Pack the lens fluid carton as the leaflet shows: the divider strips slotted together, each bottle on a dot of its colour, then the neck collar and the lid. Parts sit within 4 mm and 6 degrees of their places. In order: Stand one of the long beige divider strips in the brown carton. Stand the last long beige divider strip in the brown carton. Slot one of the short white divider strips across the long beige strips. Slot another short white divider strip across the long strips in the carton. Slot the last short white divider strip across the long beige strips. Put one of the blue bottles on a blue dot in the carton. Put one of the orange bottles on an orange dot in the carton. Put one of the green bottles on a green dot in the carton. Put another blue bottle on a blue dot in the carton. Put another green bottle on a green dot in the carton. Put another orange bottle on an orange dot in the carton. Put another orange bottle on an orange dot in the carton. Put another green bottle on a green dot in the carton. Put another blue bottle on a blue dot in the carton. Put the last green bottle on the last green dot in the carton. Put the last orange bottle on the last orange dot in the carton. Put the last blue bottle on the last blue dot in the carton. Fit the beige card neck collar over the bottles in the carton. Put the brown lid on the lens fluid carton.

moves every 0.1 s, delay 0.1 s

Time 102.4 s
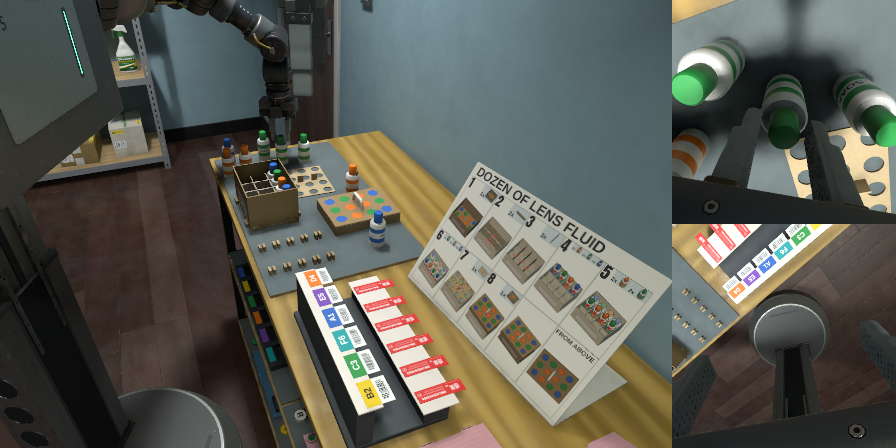C536 R491546388500600500490500400110e427461359 L457662592500600500599500484034e414551574

L500500500
hold
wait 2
L500493500
L499483498500499500500
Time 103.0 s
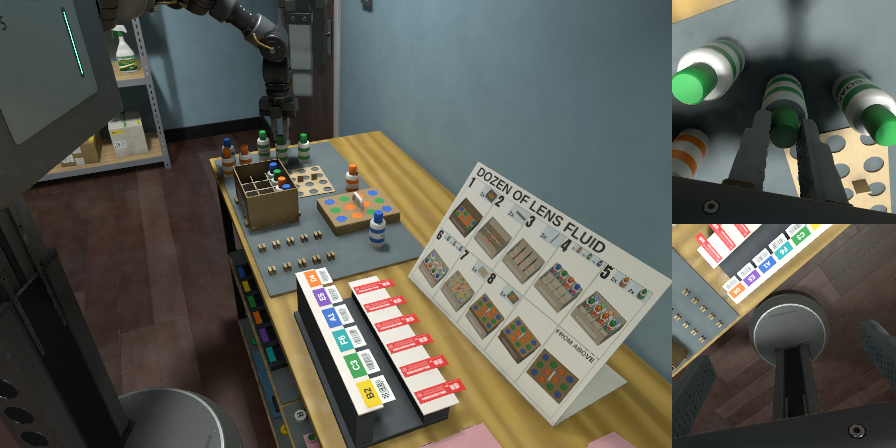C536 R491546388500600500490500400110e427461359 L457661592500600500599500484021e414551574

L498464489500498500500
L496448477499497500500
L493439459499495500500
L489439443499492500500
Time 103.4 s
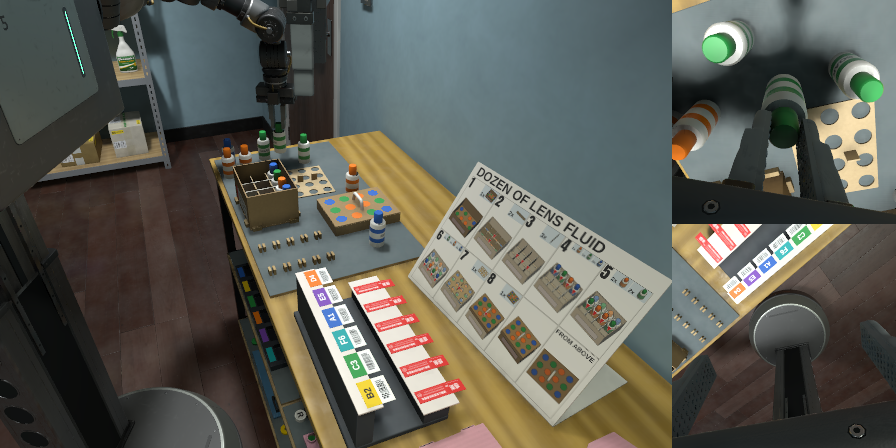C536 R491546388500600500490500400110e427461359 L456646586500600500599500487021e406545577

L488449434500491500500e476493503
L488464433500491501500e490499501
L488481432499491501500
L488493434499491501500
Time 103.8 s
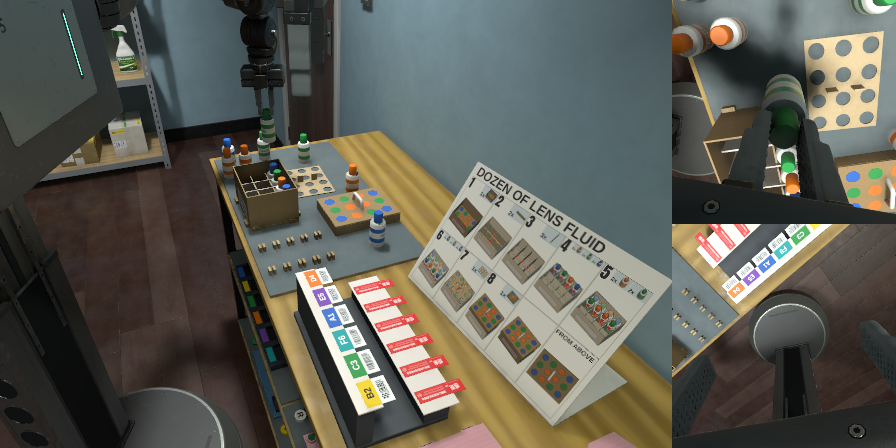C536 R490546388500600500490500400110e427462359 L451628561501600501600499499021e396542578

L489505443499492501500
L492512455499493501500
L495514473
L497513487
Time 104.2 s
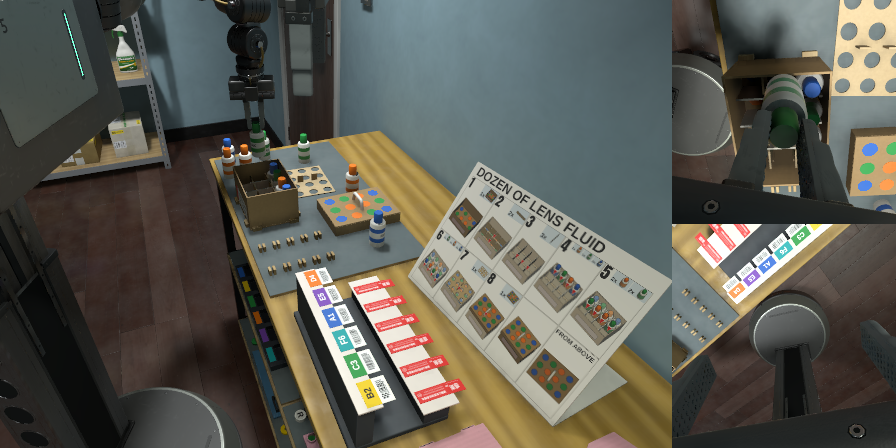C536 R491546388500600500490500400110e427462359 L447630541500600501600500510021e402543577

L499508496
hold
L499500500
hold
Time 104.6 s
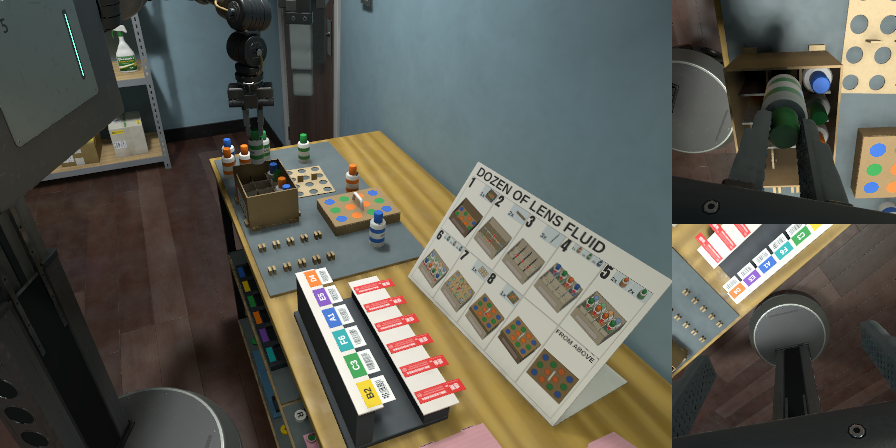C536 R491546388500600500490500400110e427462359 L446633539500600500599500510021e405544577

hold
hold
L501503500
L501507500
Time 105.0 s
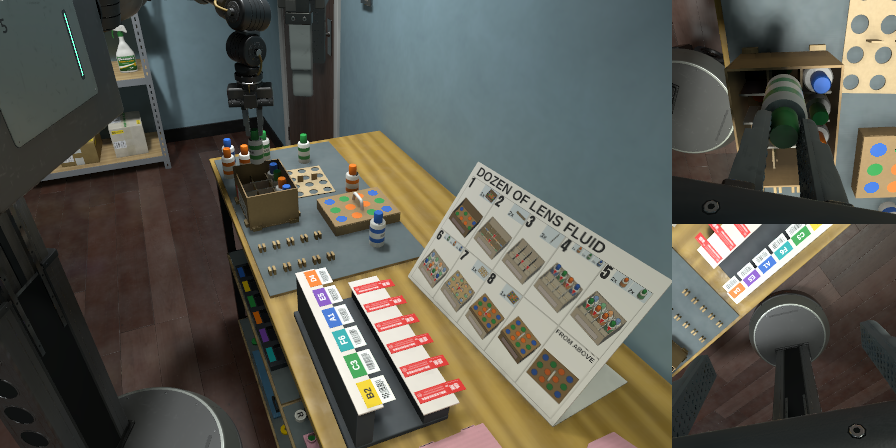C536 R491546388500600500490500400110e427462359 L446633539500600500599500510021e404544577

L501517500
L500525500
L500532499
L500534500
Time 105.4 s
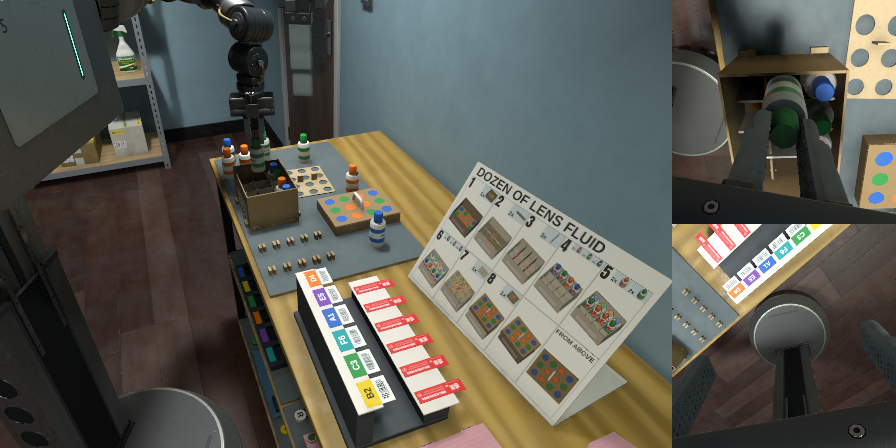C536 R491546388500600500490500400110e427462359 L446641539500600500599500510021e407545577

L500534500
L499533500
L500529500
L500523500
